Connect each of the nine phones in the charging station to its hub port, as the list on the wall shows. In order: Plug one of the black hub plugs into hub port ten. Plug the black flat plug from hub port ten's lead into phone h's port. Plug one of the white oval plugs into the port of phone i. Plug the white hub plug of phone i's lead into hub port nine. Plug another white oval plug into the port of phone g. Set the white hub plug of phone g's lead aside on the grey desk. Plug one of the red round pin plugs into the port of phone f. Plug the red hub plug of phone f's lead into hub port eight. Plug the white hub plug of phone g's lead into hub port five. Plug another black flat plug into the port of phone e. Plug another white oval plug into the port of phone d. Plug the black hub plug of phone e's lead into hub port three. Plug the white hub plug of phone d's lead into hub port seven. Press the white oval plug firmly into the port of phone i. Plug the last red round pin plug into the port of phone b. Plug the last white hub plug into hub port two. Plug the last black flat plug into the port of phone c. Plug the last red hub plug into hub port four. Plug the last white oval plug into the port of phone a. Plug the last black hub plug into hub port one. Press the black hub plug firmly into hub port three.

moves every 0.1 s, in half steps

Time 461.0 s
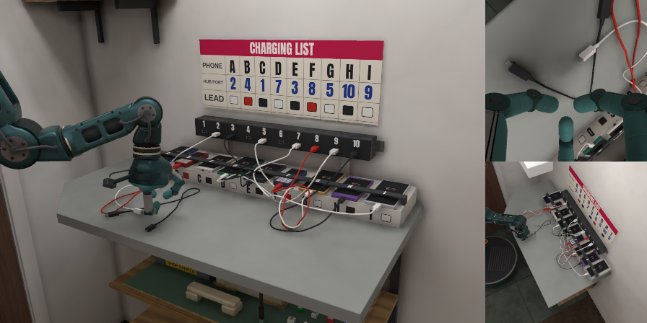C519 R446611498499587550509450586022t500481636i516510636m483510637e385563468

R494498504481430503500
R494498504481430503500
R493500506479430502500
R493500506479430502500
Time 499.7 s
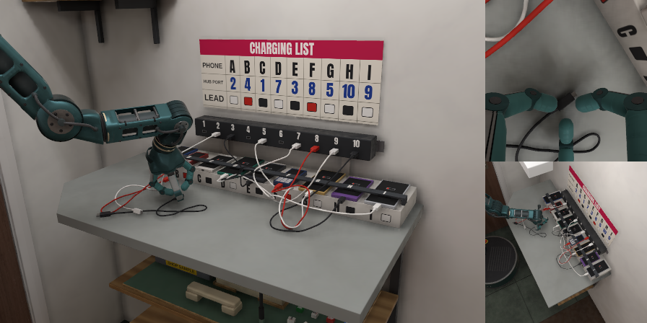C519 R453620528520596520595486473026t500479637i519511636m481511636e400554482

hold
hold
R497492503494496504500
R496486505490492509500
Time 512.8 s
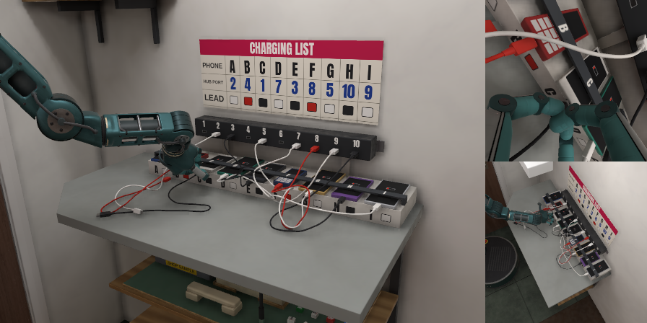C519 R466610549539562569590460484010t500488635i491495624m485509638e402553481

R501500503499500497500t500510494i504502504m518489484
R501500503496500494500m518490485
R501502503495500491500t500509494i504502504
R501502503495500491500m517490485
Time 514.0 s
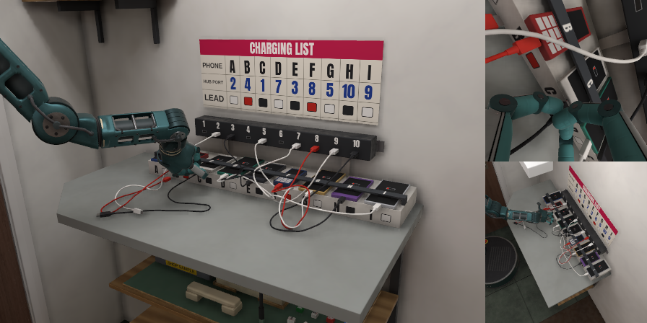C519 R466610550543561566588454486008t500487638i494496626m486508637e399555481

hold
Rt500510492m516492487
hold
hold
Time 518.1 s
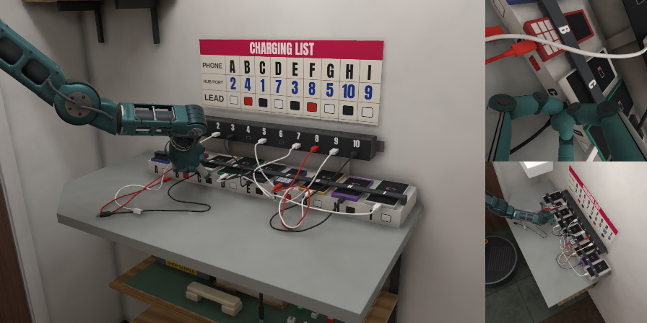C519 R467610550528570566595471491009t500487637i492495624m486508637e410546485

R506498511
R507498514499500497500
R509498515500498496500
R509500515t500515487i500500501
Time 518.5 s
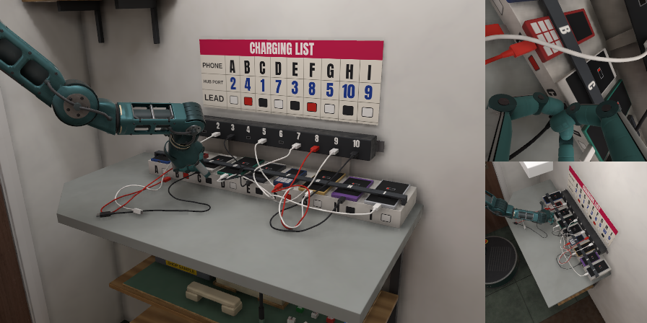C519 R467610550529570565594468492010t500488636i491495624m485509638e409546485

R509500515
hold
Rt500515489m521488483
hold
hold
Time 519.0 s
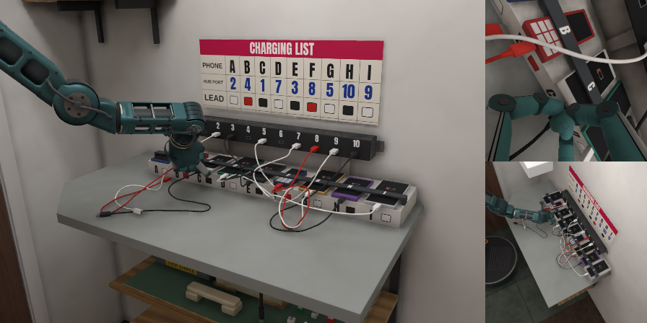C519 R467610551529570565594468492010t500488636i491495623m485509638e410546485

R507500514499504493500
R505502513497508488500
R505502513498508484500
R505502513498508484500
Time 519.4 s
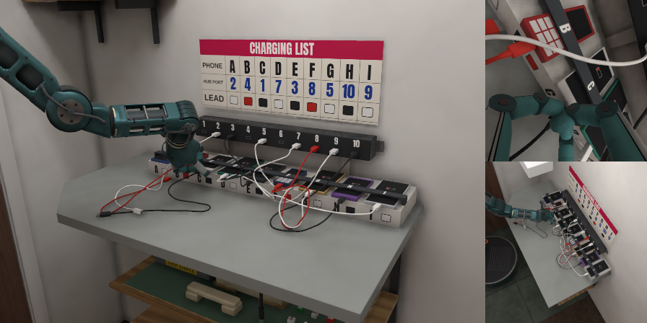C519 R467610551537570562592461489010t500488635i491495623m485509638e404550485

R504500515498508484500
R504500515498508484500t500514489i501501502m522488481
R506500516497504486500
R506500516496502489500
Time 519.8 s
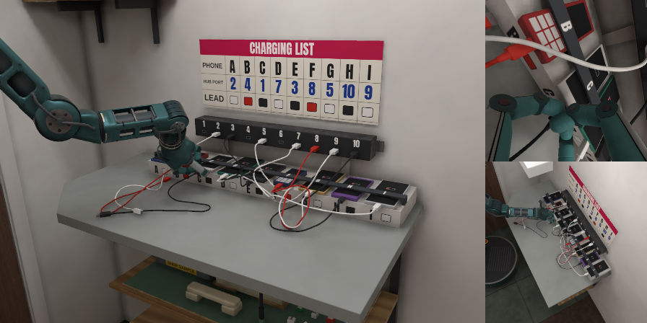C519 R467610551546567558587452486010t500488635i491495623m485509638e398554484

R507498514500500496500
R509498515t500513491m522488481
R510498513504498502500
hold
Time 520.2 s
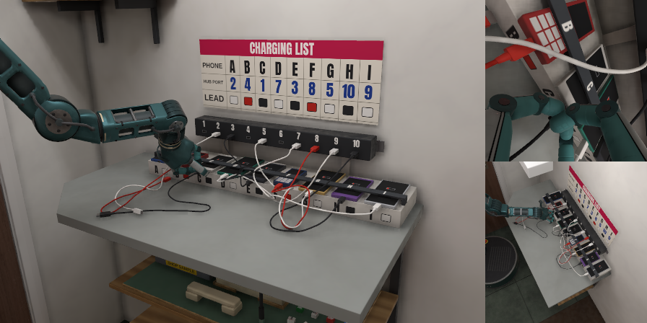C519 R467610551547567558586451486010t500488635i491495623m485509638e398554484

Rm522488480
hold
R509498515501500498500m523488480
R509498515500500496500m523489479
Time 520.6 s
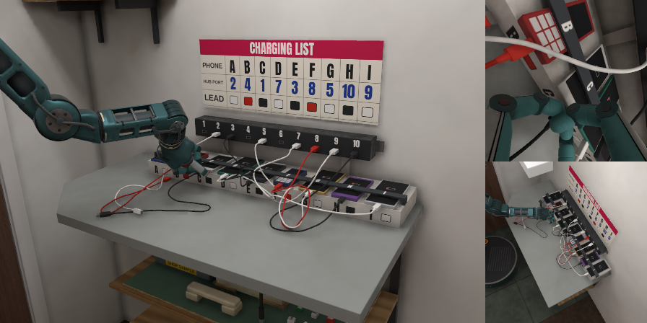C519 R467610551547567557586451486010t500488635i491495623m485509638e399554484

R509498515497500492500t500513492m523489480
R508498517498498490500m523489479
R507500514498498490500i500500502m523489479
R509498515500498496500t500512492m523489479
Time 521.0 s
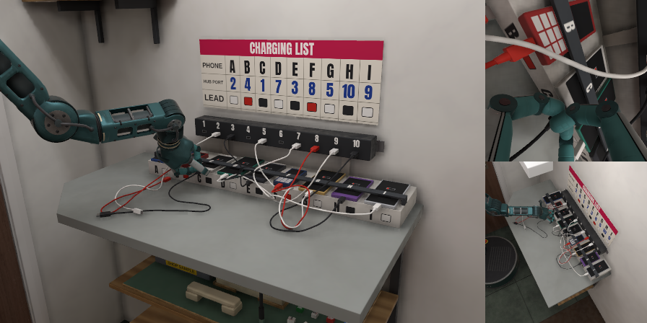C519 R467610552550566556584447488010t500489635i491495623m485509638e397555484

R511496516500500500500m523489479
R510496517m523489478
Ri501501502m523489478
R510496517m524489478
Ri501501503m524489478
Rt500512493i501502503m524489478
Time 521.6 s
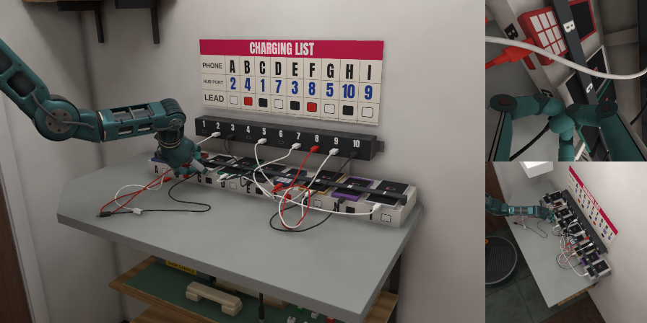C519 R467610552549567556584448488010t500489635i491495623m484509638e398554485

Ri501502503m524489478
R511496516t500509495i501501502m519491484
R507498510t500503499i500500501m507497496
R501498503t500499500i501500500m499500500
R500500500503500499500t500499500i501501500
Rt500498499i502501500m498501500
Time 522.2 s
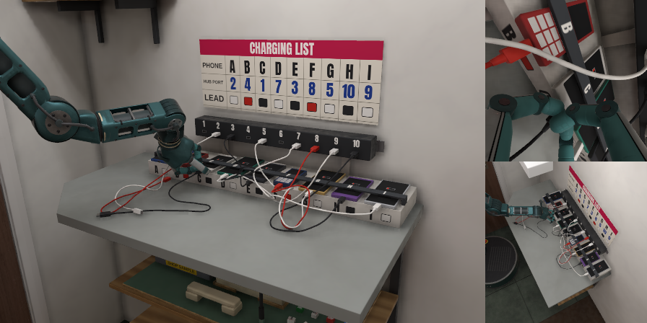C519 R467610553550566557584447488010t500488635i491495623m484509638e397555484

R497502497t500497500i503502501m497502500
R496500494t500494500i508505504m494503500
R496496494t500494501i518510509m494503499
R498496495t500496501i520511511m498501499
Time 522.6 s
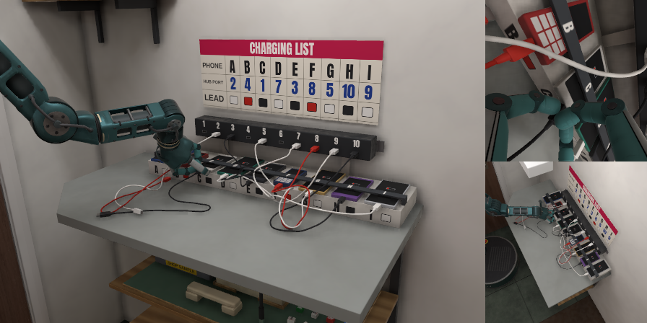C519 R467610552550566557584447487012t500482636i499499626m480512638e396555484

R499498497i516509509m501499499
Ri510506505m504498499
Ri505503503m504498499
Ri503502502
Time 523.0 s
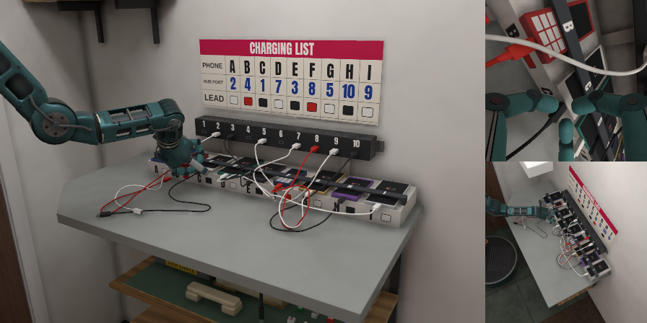C519 R467609551550566557584447487022t500481636i515508635m481511637e396555483

R498498499
R498490499
R497482497
R497470492
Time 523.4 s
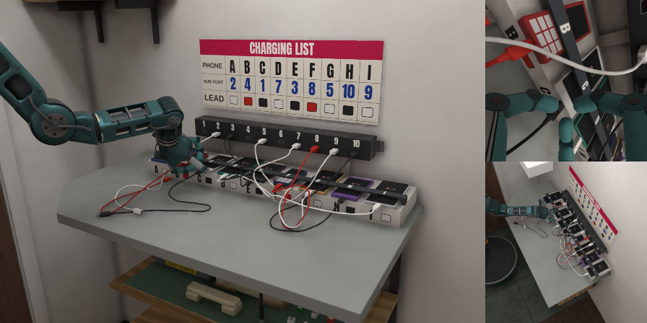C519 R466607551550566557584447487022t500481636i516509636m483510636e395556483

R490464487499502502500t500497500i503502500m498501500
R476472485496506509500t500492500i508505500m493504500
R460486482492512518500t500487501i512507501m489507501
R442498483486518531500t500486507i515509509m485508509
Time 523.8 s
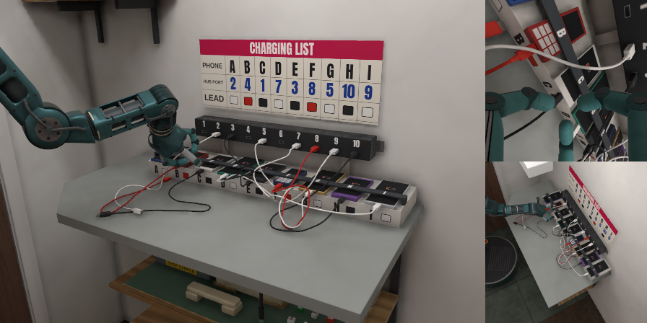C519 R461602547548571552587453485036t500473637i523513637m477513637e392558481

R428504486480524541500t500484515i514508515m486508515
R424506495475528546500t500487513
R424510504470530548500t500492508i507504508m493504508
R423510510470530548500
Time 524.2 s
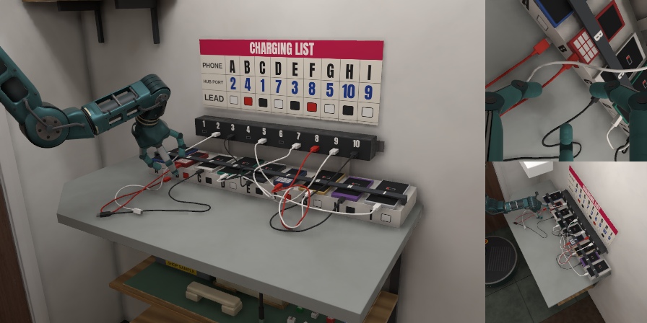C519 R447603545533588533593475474068t500457651i537521651m463521651e391557485

R421510511468532547500
R424510508466530548500
R430512504467526546500t500499501
R446522498472520540500
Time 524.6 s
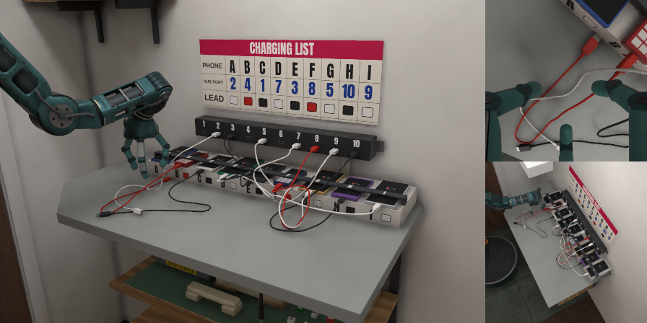C519 R427606546499600502589502454074t500456652i539523653m461523653e394553493

R465530496475514533500
R484530497484506521500
R496524498491502511500
R501514498
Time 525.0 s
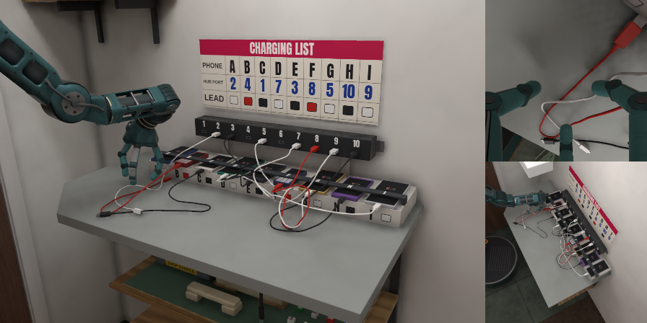C519 R422612545482598489585510448074t500455653i539523653m461523653e399547498

hold
hold
R501486498t500497500i502501500m498501500
R506474496501504498500t500492500i507504500m493504500
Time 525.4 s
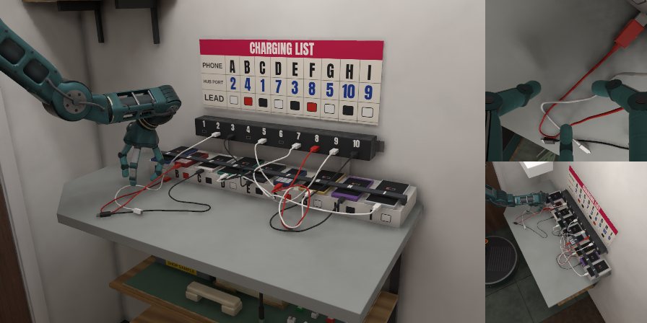C519 R422612545482598488585510448074t500455653i540523653m460523653e399547499

R510472491500512491500t500486500i511507500m489507500
R514474489499520482500t500483500i515509500m485508500
R512480488498524479500t500482500i516509500m484509500
R511486490498524479500t500485500i514508500m486508500
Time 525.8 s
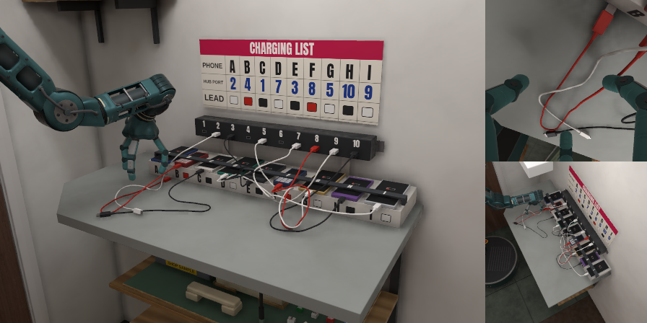C519 R425607543489599490579502439104t500439653i552530653m448530653e395552494

R511490490499524478500
R513494490499524478500t500496499
R512496492498524479500t500498499
R510496491498524479500
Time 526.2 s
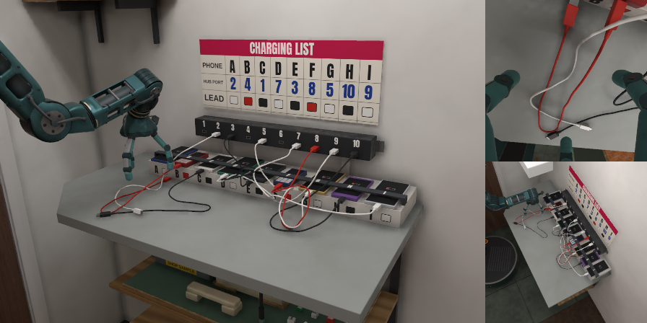C519 R428605541505599489564489424129t500427653i563536653m437536653e389557489

R510498491499524478500
R513500490499524478500
R513502490498524479500
R511504490498524479500
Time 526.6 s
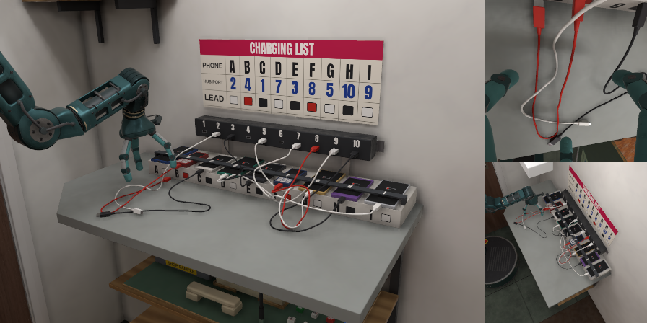C519 R431604539518597486546479414129t500426652i563536653m437536653e383560486

R513506490499524478500
R513508490499522478500
R514516489499520482500
R516522489500516485500
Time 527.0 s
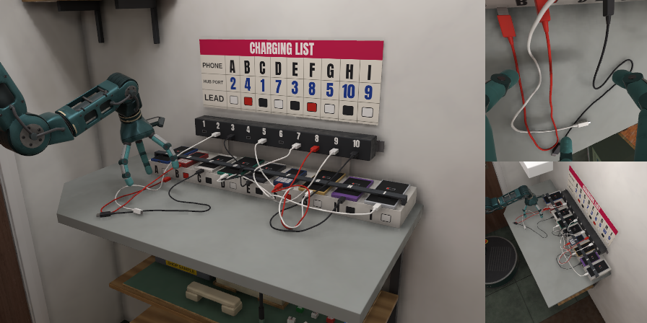C519 R434606536530594481527473408129t500426652i563536653m437536653e379562483

R512526492500510491500
R506524496
R503514499
R500504500
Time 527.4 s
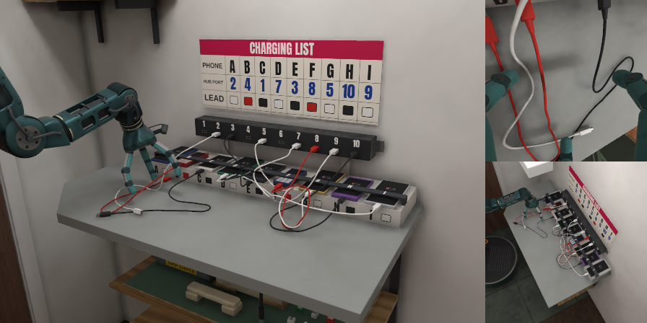C519 R436611535532592479522471407129t500426652i563536653m437536653e377562482

hold
hold
R501508498
R501516498
R501520498
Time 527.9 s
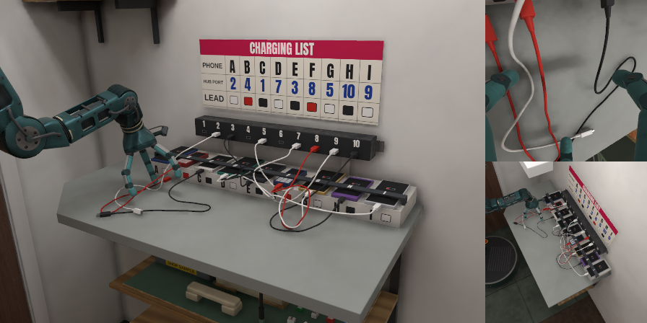C519 R436613535532592479522471407129t500426652i563536653m437536653e377563482

R500518500
R500514500
R497508501
R489506506
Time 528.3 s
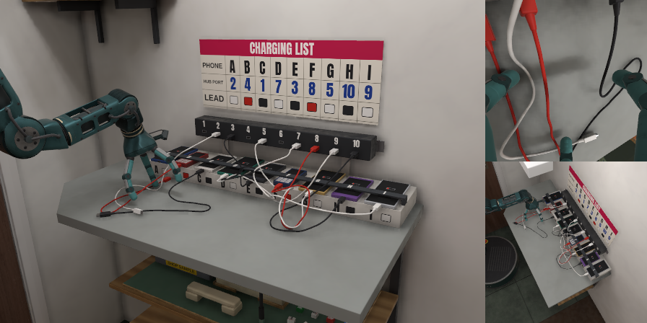C519 R436615535533592480522472407129t500427652i563536653m437536653e377563482

R479506513
R475504517
R472504518
R472504518t500497500
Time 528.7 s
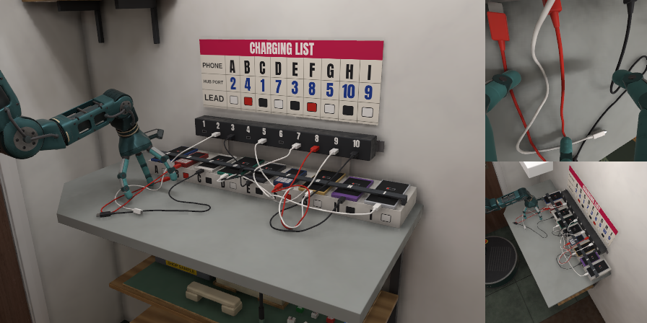C519 R432615538533592480522472406128t500429652i563536653m437536653e375563482

R472504518
R471504516
R469506515t500496500
R471506516
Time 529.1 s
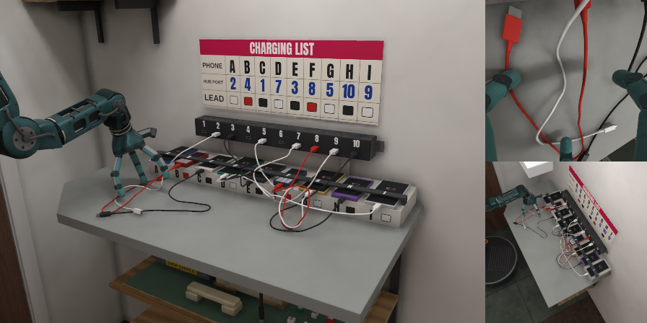C519 R427615542533592481522473406128t500428653i563536653m437536653e373563483

R471506516
R469506515t500495499
R469506515
R468506514
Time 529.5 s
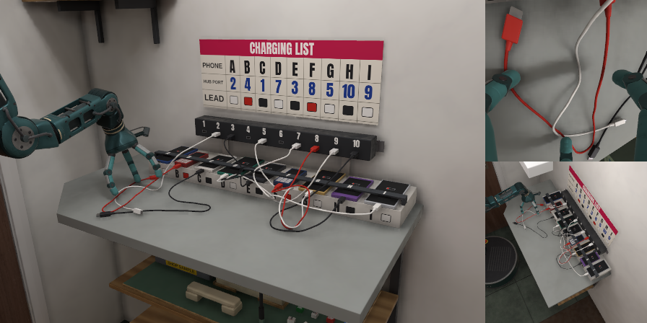C519 R420615545533593481521473406129t500427653i563536653m437536653e372563484

R466506513
R466506513t500496499
R466506513
R465506515
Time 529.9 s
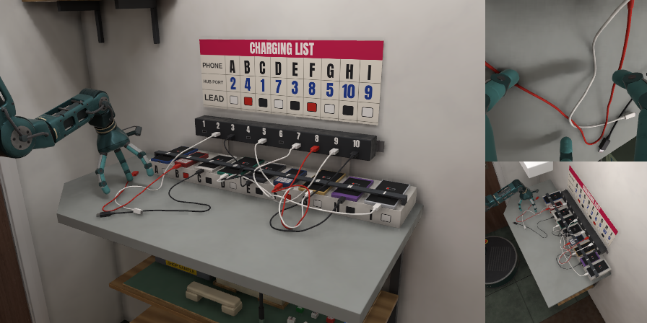C519 R414615549533593481521473406130t500426652i563536653m437536653e370563484

R468506514
R477506507
R490504502
R501496498t500498500
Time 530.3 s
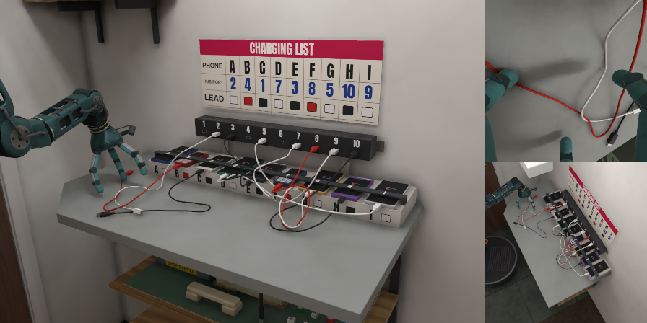C519 R409615551533593481522473406130t500426652i563536653m437536653e368563485

R504490495
R505490498t500501500
R503494499t500502500
Rt500503500
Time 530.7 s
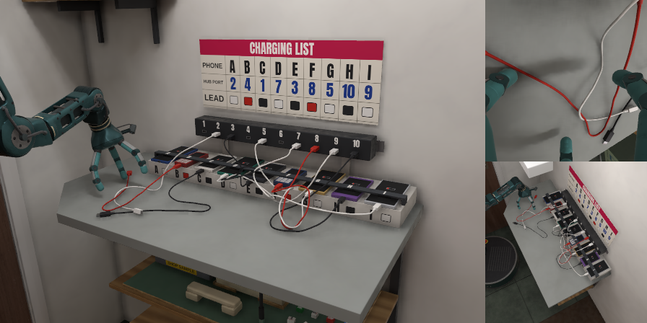C519 R410614550532592480522472407130t500425652i563536653m437536653e369563485

hold
Rt500503500i499499499m501499499
R500490500t500508500i494497499m506496499
R500480500t500512501i491495500m510494500
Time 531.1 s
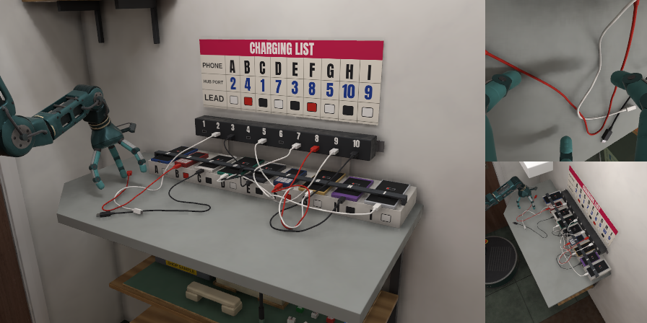C519 R410612550533592480522472407121t500431652i560534652m441534652e369563485

R500472500t500510500i489494500m511494500
R500470500t500507500i489494500m511494500
R500470500t500504500i490494500m510494500
R500474500t500504500i489494500m511494500
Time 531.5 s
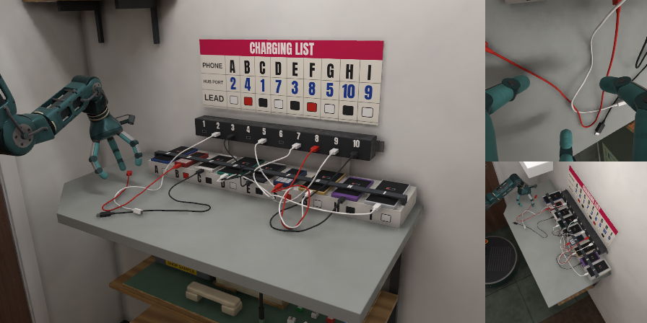C519 R410607550533592480522472407098t500440652i549528652m452528652e369563486

R498480510510500507500t500506500i489494500m511494499
R494488519522500514500t500508500i490494496m510494495
R489488530536500522500t500509500i490494490m510494490
R486482537547500527500t500510500i489494485m511494485
